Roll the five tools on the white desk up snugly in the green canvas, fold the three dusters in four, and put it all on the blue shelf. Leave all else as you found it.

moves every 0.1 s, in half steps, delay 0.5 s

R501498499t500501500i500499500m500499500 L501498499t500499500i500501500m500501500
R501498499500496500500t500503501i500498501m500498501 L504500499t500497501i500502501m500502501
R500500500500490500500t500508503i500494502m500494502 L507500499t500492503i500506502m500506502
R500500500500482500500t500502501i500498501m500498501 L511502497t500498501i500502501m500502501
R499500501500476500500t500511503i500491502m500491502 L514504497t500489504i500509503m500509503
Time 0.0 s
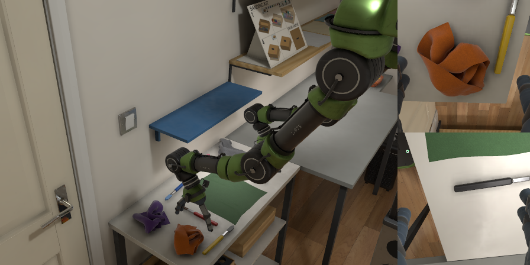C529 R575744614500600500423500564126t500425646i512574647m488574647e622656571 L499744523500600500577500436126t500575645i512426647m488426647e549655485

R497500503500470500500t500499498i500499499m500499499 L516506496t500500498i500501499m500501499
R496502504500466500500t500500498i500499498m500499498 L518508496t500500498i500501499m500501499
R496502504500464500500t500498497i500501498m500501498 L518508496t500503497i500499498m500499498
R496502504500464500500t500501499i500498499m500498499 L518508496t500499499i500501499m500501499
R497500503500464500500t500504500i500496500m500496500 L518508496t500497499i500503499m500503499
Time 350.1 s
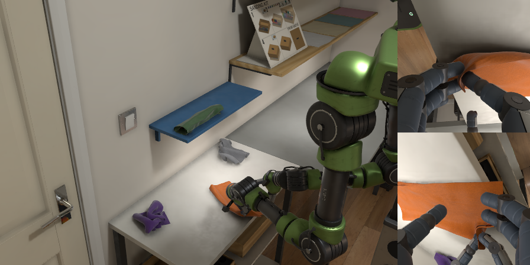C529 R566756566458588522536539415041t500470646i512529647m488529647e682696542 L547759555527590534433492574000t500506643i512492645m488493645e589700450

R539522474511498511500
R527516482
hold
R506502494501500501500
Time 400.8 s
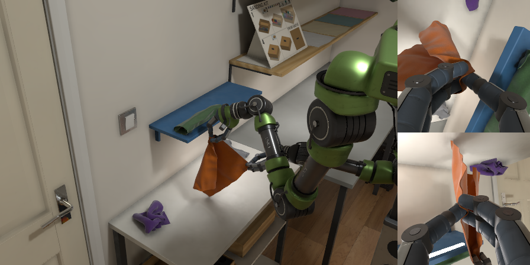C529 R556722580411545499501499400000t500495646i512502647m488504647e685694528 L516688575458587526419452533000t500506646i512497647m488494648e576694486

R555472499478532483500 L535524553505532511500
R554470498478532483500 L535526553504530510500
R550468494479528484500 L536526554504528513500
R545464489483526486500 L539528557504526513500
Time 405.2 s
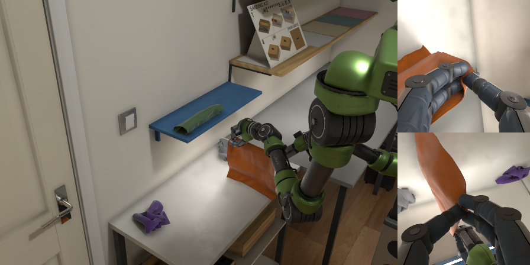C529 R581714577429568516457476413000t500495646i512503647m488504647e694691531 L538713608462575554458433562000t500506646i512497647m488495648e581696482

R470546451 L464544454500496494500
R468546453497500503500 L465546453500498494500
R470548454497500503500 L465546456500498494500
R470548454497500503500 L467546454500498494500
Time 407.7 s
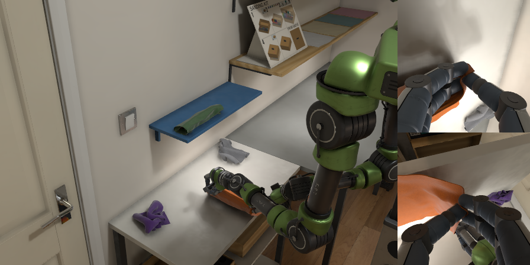C529 R556749544423563513459467415000t500495646i512503647m488503647e674698546 L513748575469578554444439556000t500506646i512497647m488495648e583700461

R475508457491494506500 L468504461502492476500
R474508456491494506500 L468504461500492477500
R472508457491494506500 L468504461500490477500
R474508459491492506500 L468502461500490477500
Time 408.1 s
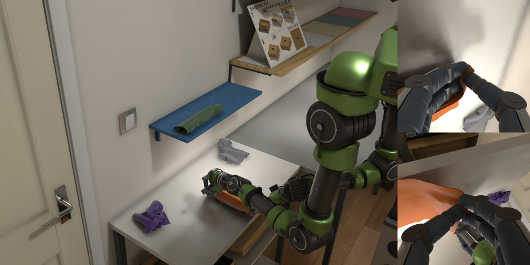C529 R554749541423562511460465415000t500495646i512503647m488503647e672698545 L511749572472580554439442555000t500506646i512497647m488494648e583700460

R475506460490492504500 L469500463499490479500
R479506464 L471500467499490482500
R482504470494496503500 L476500473499492484500
hold
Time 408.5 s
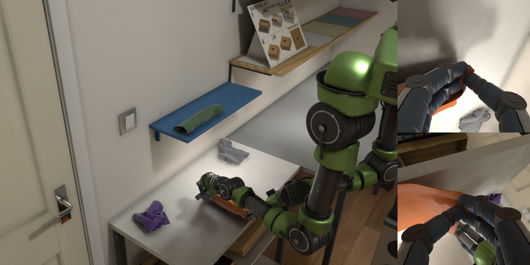C529 R550751535421561506464460416000t500495646i512503647m488503647e668699545 L507751566480583553430450552000t500506646i512497647m488494648e582700460

R496502487497498503500 L492498491
hold
L497496500
hold
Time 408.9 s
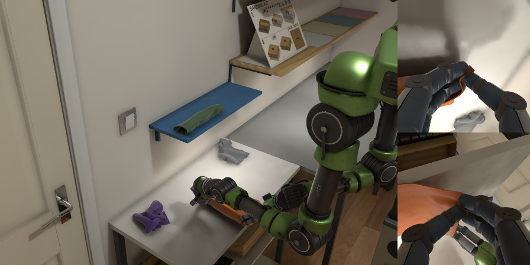C529 R546751529419559501467456416000t500495646i512503647m488503647e665699544 L503751560487585552423458548000t500506646i512497647m488494648e582700460

hold
R500500492 L496496496500498500500
R495500486 L492496489500496497500
R488500479499498501500 L486496480499494496500
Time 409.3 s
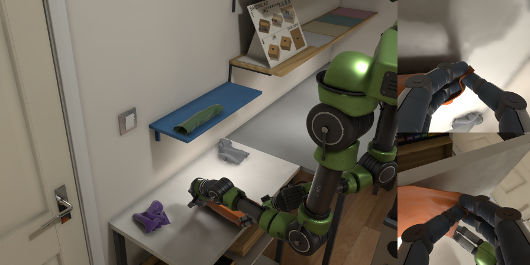C529 R545752528419558500468455417000t500495646i512503647m488503647e664699544 L502752559488585551422460548000t500506646i512497647m488494648e582700460

R482500473 L481496474499494493500
R479502470496498501500 L479498470499494493500
R476502467 L478498469499494493500
R476502467497500503500 L476498467497494491500
R476500467497500503500 L478496469497492491500
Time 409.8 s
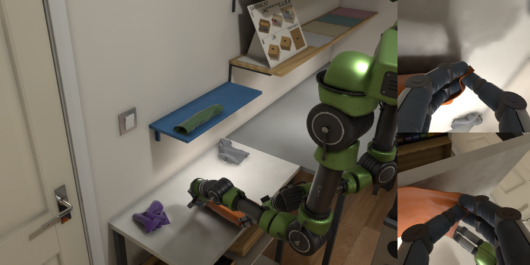C529 R544752527419558500468455417000t500495646i512503647m488503647e663700543 L501752557488585551421461547000t500506646i512497647m488494648e582700460

R481500471 L481496471499494493500
R486500477 L486496477499494496500
R492500486
L497496494499498499500
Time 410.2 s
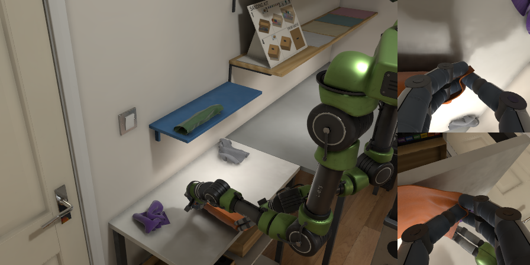C529 R540752522418558499469454417000t500495646i512503647m488503647e659700542 L498752552490586550418465545000t500506646i512497647m488494648e582700460

hold
L500498500
hold
hold
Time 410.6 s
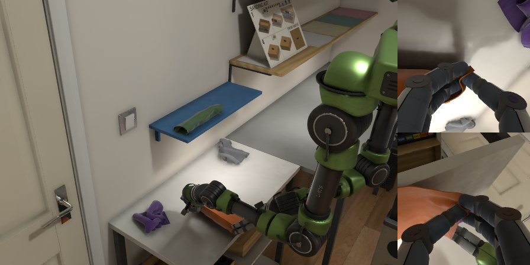C529 R537752519418557498469453418000t500495646i512503647m488503647e655700540 L495752549492587549415468542000t500506646i512497647m488494648e581700459

R501490499
R501482499
R500468500
R499460501
R496454501
R496452501
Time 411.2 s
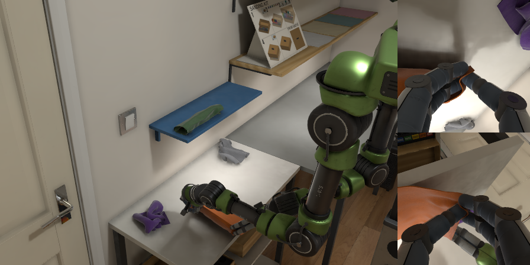C529 R537752518418557498469453418000t500495646i512503647m488503647e655700540 L495752548492587549415468542000t500506646i512497647m488494648e581700460

R496450501
R497450500
R497458500
R499468499
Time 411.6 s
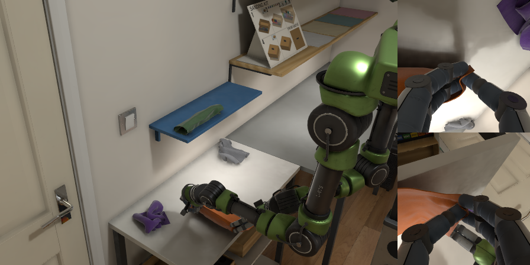C529 R536748518418557498469453418000t500495646i512503647m488503647e655700540 L495752548492587549415468542000t500506646i512497647m488494648e581700460

R500478500
hold
hold
hold
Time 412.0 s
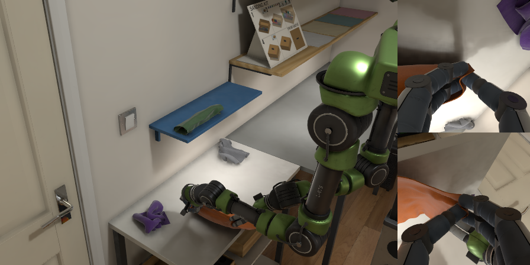C529 R535740519418557498469453418000t500495646i512503647m488503647e655700540 L495752548492587549415468542000t500506646i512497647m488494648e581700460

hold
hold
hold
hold
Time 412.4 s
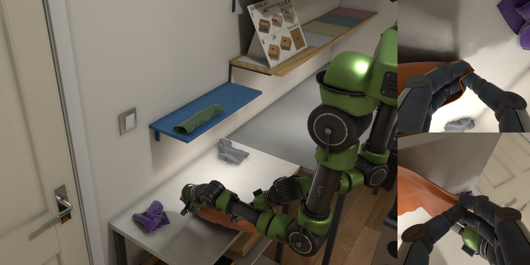C529 R535737519418557498469453418000t500495646i512503647m488503647e654700540 L495752548492587549415468542000t500506646i512497647m488494648e581700460

R503500500 L500490500
L499482501501500501500
R501500501 L497470503
L496460504503502503500
R500500503 L494454506501502504500
R500500503 L494452506501502504500
R500500503 L494450506501502504500
R500500503 L494452506
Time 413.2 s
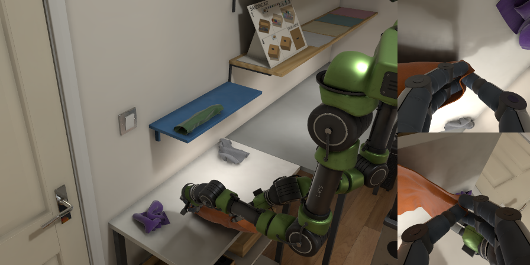C529 R535737519418557498469453418000t500495646i512503647m488503647e654700540 L494750548492587549415468542000t500506646i512497647m488494648e581700460

L496458504
R501500501 L497468503501500501500
L499478501
L500488500501500501500
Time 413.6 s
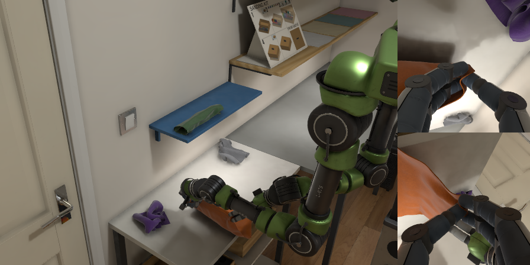C529 R534737519418557498469453418000t500495646i512503647m488503647e654700540 L493744549490586550416466543000t500506646i512497647m488495648e581700460

hold
hold
hold
hold
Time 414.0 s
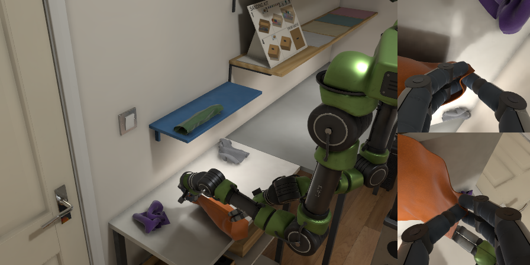C529 R534738520418557498469453418000t500495646i512503647m488503647e654700540 L492737550490586550417465543000t500506646i512497647m488494648e580700460

hold
hold
hold
hold
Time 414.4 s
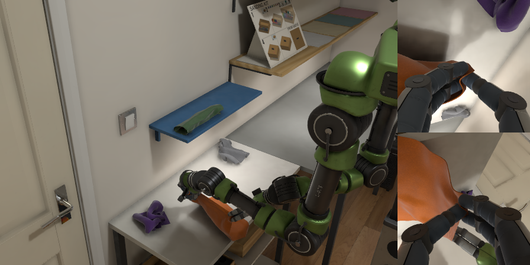C529 R534738520418557498469453418000t500495646i512503647m488503647e654700540 L492737550489585551417464543000t500506646i512497647m488494648e580700460

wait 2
R508476511501500499500 L508478511500500506500
R515454521503502497500 L514456523503502511500
R522430534507502496500 L521430536504502518500
R526416541510504493500 L528416543505502523500
R529404547511504492500 L530404549507502527500
R530396551511506492500 L533400554507504530500
R534398556513506490500 L536400557508504531500
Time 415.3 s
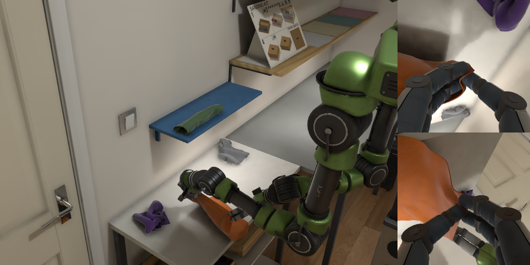C529 R535735521418557498469453417000t500495646i512503647m488503647e655700540 L493734551488585551418462543000t500506646i512497647m488494648e581700460

R537402561513506490500 L539404563507504530500
R544416569511504492500 L544416571505506528500
R550430577507504493500 L550430580501510527500
R557446587506504494500 L557446587500512525500
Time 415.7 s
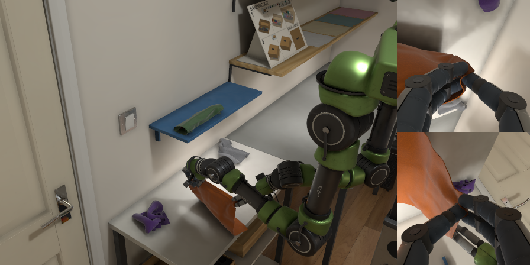C529 R539721528421561503466459416000t500495646i512503647m488503647e656700540 L497721558477581553424451543000t500506646i512497647m488494648e582700460

R562458593506504494500 L562458593497512523500
R566468597506504494500 L566468597495512521500
R568476599506504494500 L569478600494512520500
R571484599506504494500 L570484602495512518500
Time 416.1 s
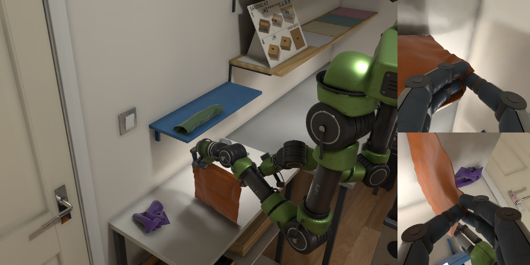C529 R544708539424564508462466414000t500495646i512503647m488503647e657700541 L502707569467576556435439544000t500505646i512497647m488494648e581699462

R571492599 L570492602496512515500
R572496600504502496500 L572496600496510513500
R572500600504502496500 L572500600494510511500
R573502599506504494500 L572500600494510511500
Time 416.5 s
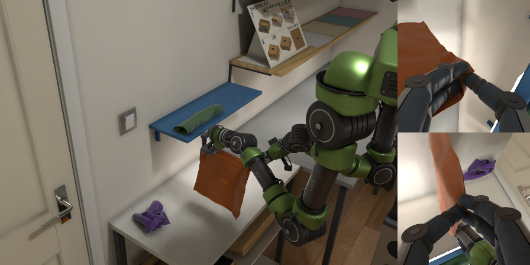C529 R554702554426566511459469414000t500495646i512503647m488503647e664699542 L512702584461573557445432550000t500505646i512497647m488495648e579699469

R573502599 L572502600494510511500
R569502594504504496500 L571502596494510511500
R566502589504502496500 L568502590494510511500
R560502579506502497500 L560500579496510510500
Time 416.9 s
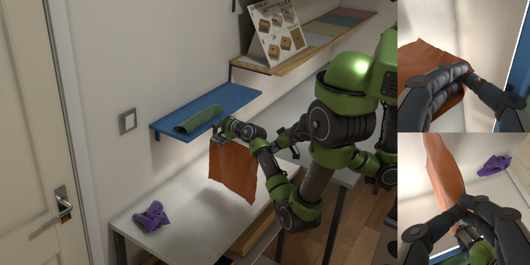C529 R565701570428568513458472414000t500495646i512503647m488503647e674698539 L522701600459571557454430554000t500505646i512497647m488495648e578697479

R550502566506502497500 L550500566497508508500
R533500543 L533500543
R518500522
L507498507
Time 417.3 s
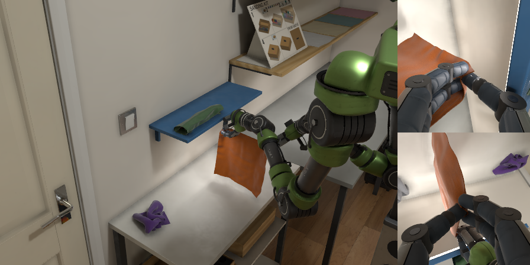C529 R575702585430569515456474414000t500495646i512503647m488503647e678697532 L533702615457571556461430559000t500505646i512497647m488495648e579693491

hold
hold
L500498497
hold
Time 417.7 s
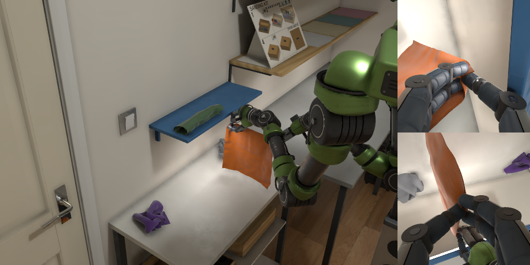C529 R581702594430570517455477414000t500495646i512503647m488503647e678696527 L539702624456570556466429562000t500505646i512497647m488495648e580690497

hold
hold
hold
hold
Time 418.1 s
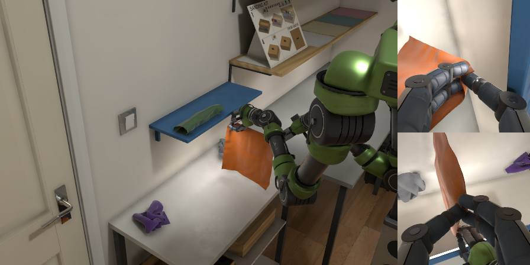C529 R582703595431570518455477414000t500495646i512503647m488503647e678696527 L539702625457570557466429562000t500505646i512497647m488495648e580690498

hold
hold
hold
R490510484 L492510486501498499500
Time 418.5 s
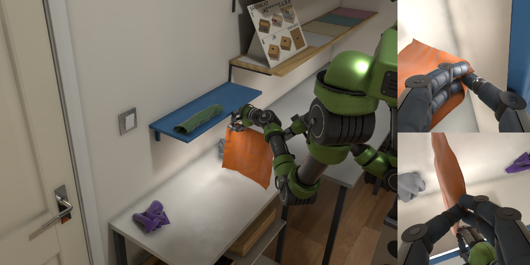C529 R582703595431570518455477414000t500495646i512503647m488503647e678696527 L539702625457570557466429562000t500505646i512497647m488495648e580690498

R482520473499500501500 L483522474
R470532457497500503500 L471532459501496496500
R464534449496500504500 L464536449503494494500
R457538438496498504500 L456536440503494492500
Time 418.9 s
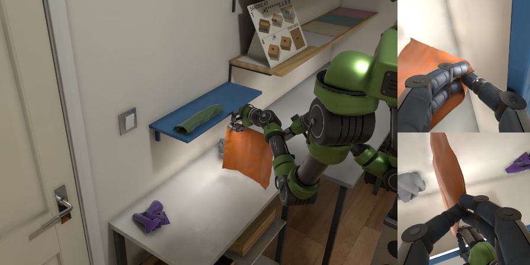C529 R582703595431570518455477414000t500495646i512503647m488503647e678696527 L539702625457570557466429562000t500505646i512497647m488495648e580690498

R453536434496498504500 L453538434503494492500
R452538430 L450538431502494490500
R450538431496498504500 L449538430502492490500
R452542430496498504500 L450542431500492489500
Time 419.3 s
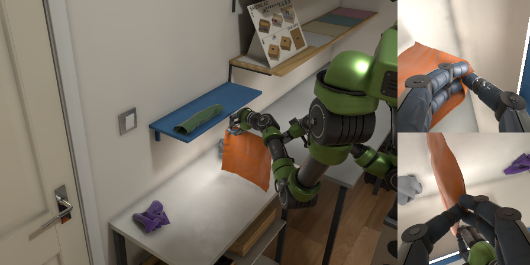C529 R578707590430569517455475414000t500495646i512503647m488503647e680696528 L536706620457570556463429560000t500505646i512497647m488495648e580692493

R453546431494498506500 L452544433500492486500
R456550431496498507500 L454548433500494483500
R459552434496498507500 L454550433499494482500
R460554436494498506500 L456552434499494482500
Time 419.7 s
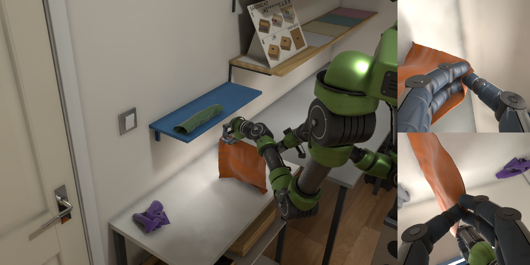C529 R570713580428568515456473414000t500495646i512503647m488503647e682696533 L528712610459572556458431558000t500505646i512497647m488495648e579695485

R460554436494498506500 L457554436499494482500
R460556436494498506500 L460556436499494482500
R463558436 L461556437499494482500
R464558434497496506500 L463558436499492482500
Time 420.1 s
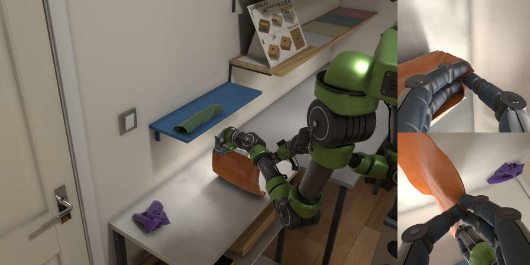C529 R563720569426566513458469415000t500495646i512503647m488503647e681697538 L521720600463575554450434557000t500505646i512497647m488495648e578697478

R467560434497496506500 L463558436499492482500
R467560434497496506500 L464558434499492482500
R467558434496496504500 L464558434497494483500
R466554433494496506500 L464556434497492483500
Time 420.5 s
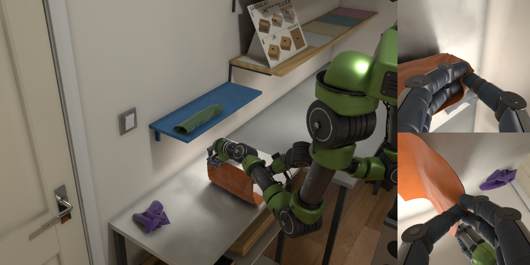C529 R557729560424565510459466415000t500495646i512503647m488503647e677697541 L515728590469579553442440555000t500505646i512497647m488495648e578698472

R467552432493496504500 L463552433499492482500
R466550430491496506500 L463550430499490482500
R466548427491496506500 L462546429499490482500
R466546430491496506500 L463544430497490483500
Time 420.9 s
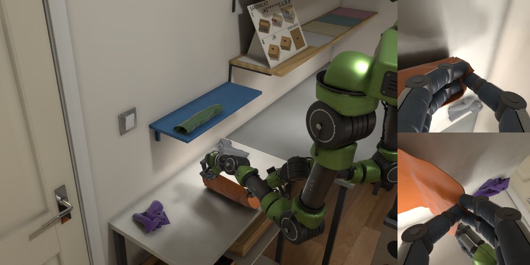C529 R551738550422562508462464415000t500495646i512503647m488503647e673698543 L509738580475582551434447553000t500505646i512497647m488495648e579699467

R469542433490496504500 L464542434497490483500
R473536440491496503500 L468536442499492484500
R478532449 L474530450499494487500
R486520466496498501500 L482520467
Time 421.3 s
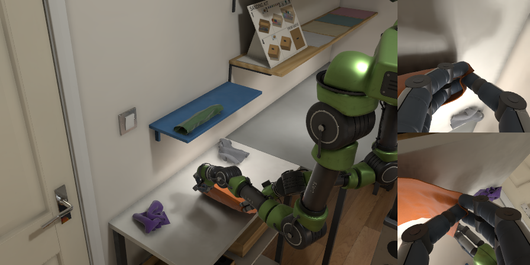C529 R545747539420560504465459416000t500495646i512503647m488503647e667699543 L504746569481585550427454550000t500505646i512497647m488495648e579699464

hold
L497502494500498500500
hold
hold
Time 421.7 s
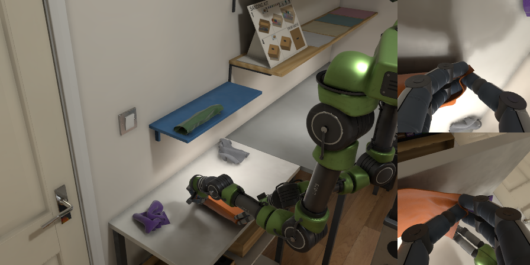C529 R540753529419559500467455417000t500495646i512503647m488503647e661700542 L498752560487586549421461547000t500505646i512497647m488495648e579699462

hold
R502500493 L499496496500498500500
R500502486 L496498487500498497500
R499502476499500501500 L495500477500496494500
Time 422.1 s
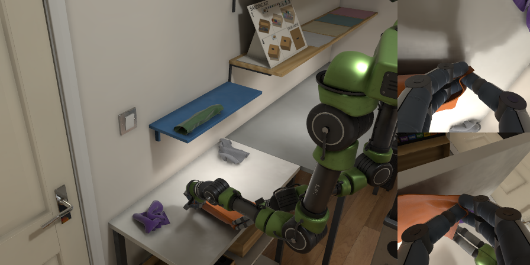C529 R539754527419559499467454417000t500495646i512503647m488503647e659700541 L497754557488587548420462547000t500505646i512497647m488495648e579699462

R498502469500498503500 L492500469502496493500
R495502463499498504500 L492500463502494490500
R494502462 L492500463502494490500
R495502466 L493500467500494492500
R499500473 L495500474500496494500
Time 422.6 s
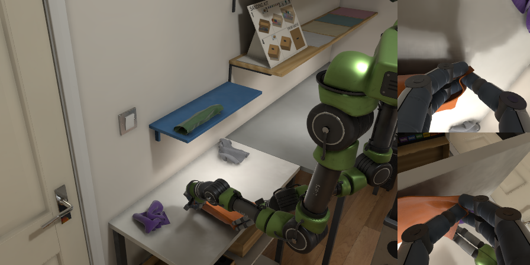C529 R539755526419559499467454417000t500495646i512503647m488503647e658700541 L497754556488587548419463546000t500505646i512497647m488495648e580699461

R502500484
L499498493501498499500
hold
hold
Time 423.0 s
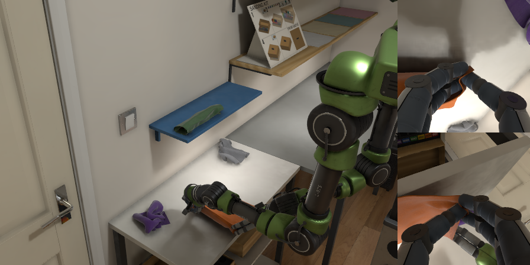C529 R538755520418557498469453418000t500495646i512503647m488503647e656700540 L496755550491587549416467544000t500505646i512497647m488495648e581700460

hold
R507486507500500503500 L505484511500500503500
R512474516 L511472520500502506500
R519464526501502504500 L519462531498502510500
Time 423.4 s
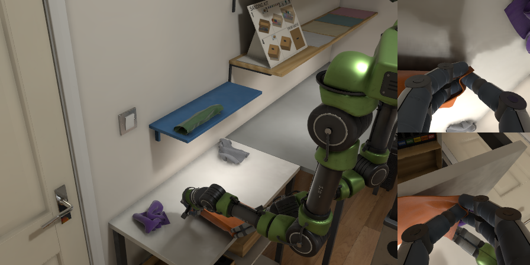C529 R537755518418557498469453418000t500495646i512503647m488503647e655700540 L495755548492587549415468542000t500505646i512497647m488495648e581700459

R525458534503504503500 L526456539498504513500
R532458542503506503500 L532456547497506514500
R535460547504506501500 L536458554496508515500
R539466554503506500500 L539464560494510517500
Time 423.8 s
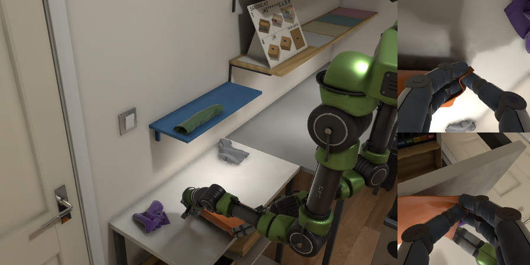C529 R538754518417556498469452418000t500495646i512503647m488503647e656700540 L496754548491587549415468542000t500505646i512497647m488495648e582700459

R542472557503506500500 L541470563494510517500
R544480560503508500500 L543478564493512518500
R546488562 L544486563493512515500
R547496560503508500500 L544496563493512515500
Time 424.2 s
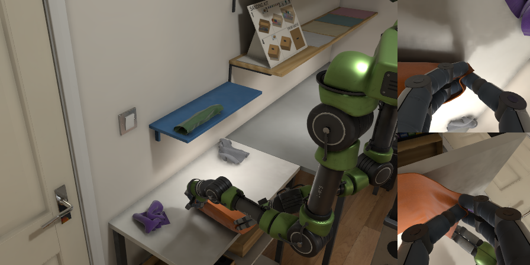C529 R541748524417555501468453418000t500495646i512503647m488503647e661700543 L500748555487587548419463545000t500505646i512497647m488495648e582700459

R547504560 L546504562491512514500
R547514560503506500500 L544514560491512514500
R546520559503506500500 L544520560490514513500
R544528554503506500500 L542528557490512513500
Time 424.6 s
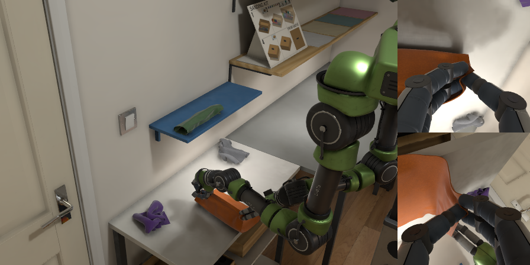C529 R547745533417555504465454418000t500495646i512503647m488503647e669699545 L506744564482587545426458552000t500505646i512497647m488495648e582700461

R542534552503506500500 L542534554490512513500
R539538546503506500500 L537538550490512513500
R535540542501506499500 L535538544489512511500
R529538533501506499500 L529536539490510510500
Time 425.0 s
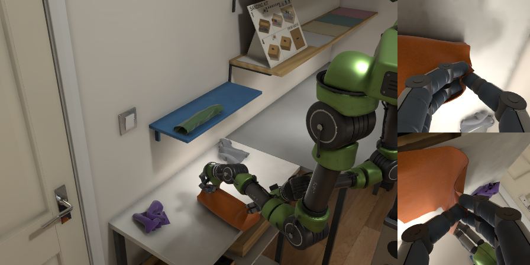C529 R554747542417555507463455419000t500495646i512503647m488503647e676698546 L512746574478588542432455558000t500505646i512497647m488495648e580699465

R524532527 L525532532491508508500
R517522517 L517522520
L510512510
hold
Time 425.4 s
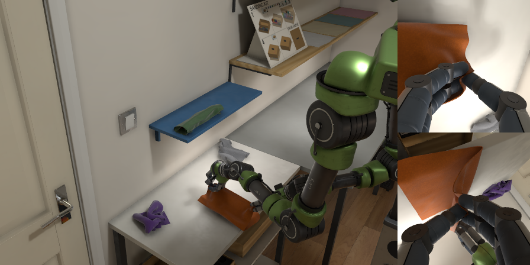C529 R560752550417555510460456420000t500495646i512503647m488503647e682696545 L518752582475589538439455565000t500505646i512497647m488495648e579698471

hold
hold
R501500499
hold
